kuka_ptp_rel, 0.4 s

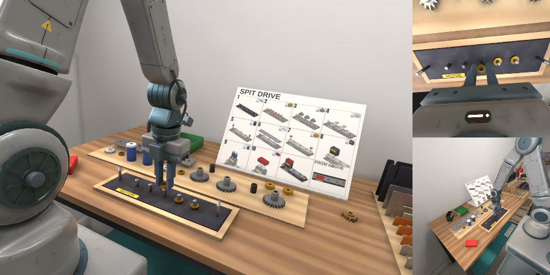R joints -3 18 -3 138 2 24 -2, 393 -3 906, 1 -1 -100, 0 -100 1, 21. Torso joints 532. Base. Camera -69 -311 1220, 87 38 -32, 43 -90 9

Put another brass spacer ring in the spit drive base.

PTP_REL {A1 0.12, A2 1.20, A3 0.13, A4 -0.08, A5 0.15, A6 -1.11, A7 -0.12}
GRIP(11.7)
